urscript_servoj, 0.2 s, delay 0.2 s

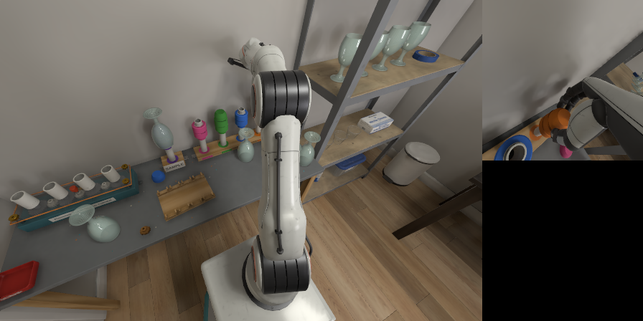R joints 22 31 73 -45 57 38, 727 -335 243, 1 1 -100, 49 -87 -1, 50, tips 21 30 176, 34 101 178, 8 102 177, -14 60 80, -31 59 73. Torso joints 460. Base. Camera 12 121 763, 58 -28 -76, -44 -90 0
servoj([0.3790, 0.5497, 1.2780, -0.7776, 0.9966, 0.6701])
rq_move(162)
set_thumb([0.021, 0.030, 0.176])
set_index([0.034, 0.101, 0.178])
set_middle([0.008, 0.102, 0.177])
set_ring([-0.014, 0.060, 0.080])
set_little([-0.031, 0.059, 0.073])
set_torso([0.460])
set_base([0.000, 0.000, 0.0000])

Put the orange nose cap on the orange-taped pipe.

servoj([0.3794, 0.5600, 1.2919, -0.7737, 0.9770, 0.6863])
rq_move(177)
set_thumb([0.021, 0.029, 0.176])
set_index([0.034, 0.102, 0.178])
set_middle([0.008, 0.103, 0.177])
set_ring([-0.014, 0.059, 0.080])
